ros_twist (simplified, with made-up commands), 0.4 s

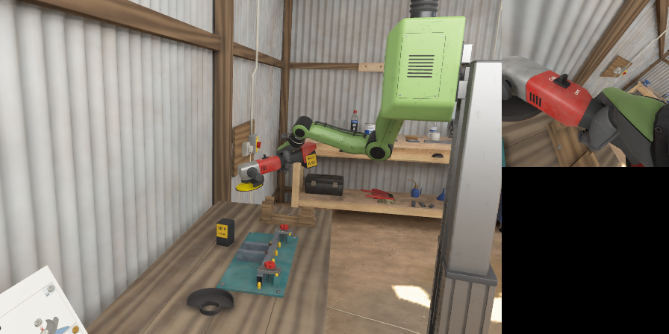R 516 -407 1050, 3 -4 -100, 69 -72 5, 3, tips 15 35 122, 21 59 123, 4 47 122, -12 53 120. Base. Camera 70 1144 1405, 35 -91 -21, -93 -36 2

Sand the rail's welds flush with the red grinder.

twist: {linear: {x: -0.041, y: 0.122, z: -0.038}, angular: {x: -0.07, y: 0.09, z: 0.56}}
gripper: {position: 0.000}
thumb: {thumb_x: 0.000, thumb_y: 0.000, thumb_z: 0.000}
index: {index_x: 0.000, index_y: 0.000, index_z: 0.000}
middle: {middle_x: 0.000, middle_y: 0.000, middle_z: 0.000}
ring: {ring_x: 0.000, ring_y: 0.000, ring_z: 0.000}
cmd_vel: {linear: {x: 0.000, y: 0.000}, angular: {z: 0.000}}
